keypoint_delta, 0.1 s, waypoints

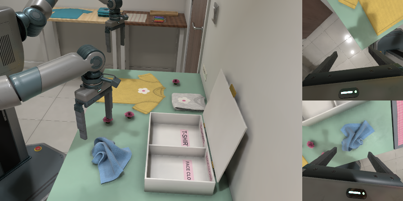R -172 584 744, 0 100 0, -50 0 -87, 128. L -192 586 1521, 0 100 0, -50 0 -87, 128. Base. Camera 723, 2 54 84, 100 -4 0

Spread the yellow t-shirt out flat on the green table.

R501499502500501499500500499 L501502502500499498500500498 B499508515
